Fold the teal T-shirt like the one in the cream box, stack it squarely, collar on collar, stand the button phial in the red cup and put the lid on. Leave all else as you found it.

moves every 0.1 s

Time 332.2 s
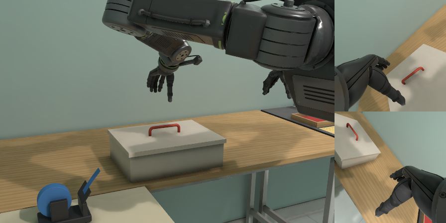C514 R597561556500600500434500575081t512489603i517585605m503589605r489591602l477588586e685505521 L498556532495599513540514409081t513511603i518411604m503411605r489410602l477412585e482493438

hold
hold
hold
hold
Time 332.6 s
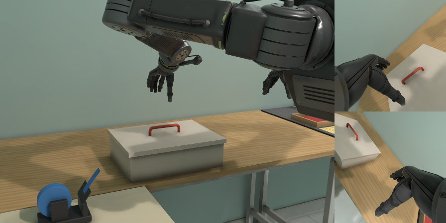C514 R597561556500600500434500575081t512489603i517585605m503589605r489591602l477588586e685505521 L498556532495599513540514409081t513511603i518411604m503411605r489410602l477412585e482493438

hold
hold
hold
hold
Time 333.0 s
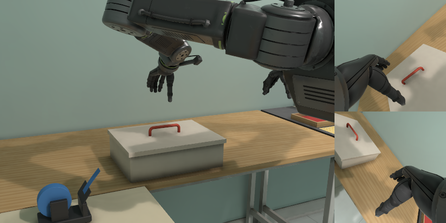C514 R597561556500600500434500575081t512489603i517585605m503589605r489591602l477588586e685505521 L498556532495599513540514409081t513511603i518411604m503411605r489410602l477412585e482493438

done
